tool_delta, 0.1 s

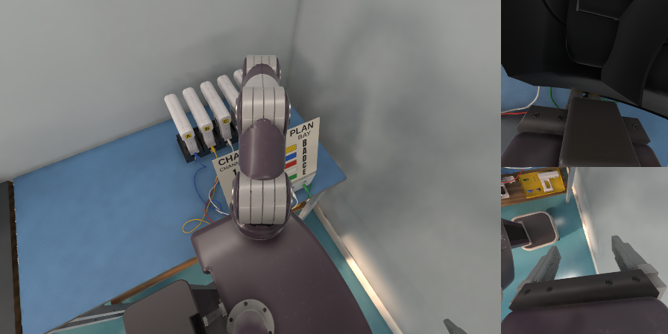R 399 480 -48, 15 90 41, 89 -30 33, 94. L -19 876 602, -20 91 37, 89 1 45, 10. Base. Head 63 63. Camera 932, 0 89 45, 100 0 0

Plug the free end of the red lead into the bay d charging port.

R500500500500500500500 L503500501500500500490 B500500500
